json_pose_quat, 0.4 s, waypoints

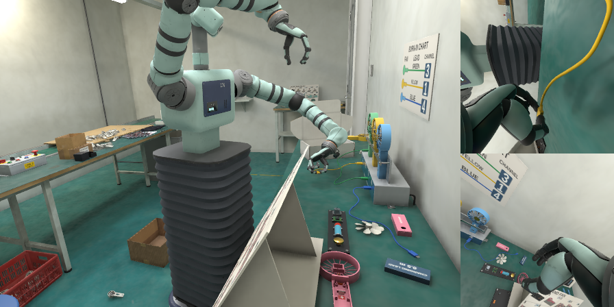R 431 -52 513, 0 0 -100, 99 -15 0, 35, tips 12 15 104, 18 63 106, 4 63 105. L 429 190 64, 29 -66 -69, 91 41 0, 3, tips 15 -27 91, 16 -48 92, 6 -38 53. Base. Camera 761 -918 485, -55 79 -27, 83 55 -7
{"right": {"position": [0.431, -0.052, 0.513], "rotation": [0.000, 0.757, 0.654, -0.003], "gripper": 0.035, "thumb": [0.012, 0.015, 0.104], "index": [0.018, 0.063, 0.106], "middle": [0.004, 0.063, 0.105]}, "left": {"position": [0.429, 0.190, 0.064], "rotation": [0.328, 0.501, 0.771, -0.214], "gripper": 0.003, "thumb": [0.015, -0.027, 0.091], "index": [0.016, -0.048, 0.092], "middle": [0.006, -0.038, 0.053]}, "base": [0.000, 0.000, 0.000]}

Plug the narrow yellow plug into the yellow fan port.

{"right": {"position": [0.431, -0.053, 0.513], "index": [0.018, 0.062, 0.106]}, "left": {"position": [0.472, 0.229, 0.091], "rotation": [0.334, 0.362, 0.858, -0.145], "gripper": 0.000, "thumb": [0.017, -0.046, 0.079], "index": [0.019, -0.030, 0.079]}}
